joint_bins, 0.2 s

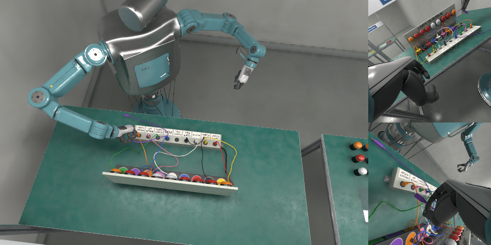R joints 58 77 -66 118 105 -51 -86, 404 -263 172, 42 6 -91, -27 96 -6, 0, tips 19 40 106, 19 51 107, 7 45 62. L joints -7 66 19 104 100 -76 -30, 371 400 189, -17 -20 -97, -77 64 0, 10, tips 18 -29 106, 18 -65 107, 6 -44 74. Torso joints 351. Base. Camera 867 -257 1293, -35 23 -91, 49 87 3

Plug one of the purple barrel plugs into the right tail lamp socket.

122 130 126 130 82 168 168 0 128 128 128 128 128 128 128 128 128 128 128 128 128 128 128 128 26 128 128 128 128 128 128 128 128 128 128 128 128 128
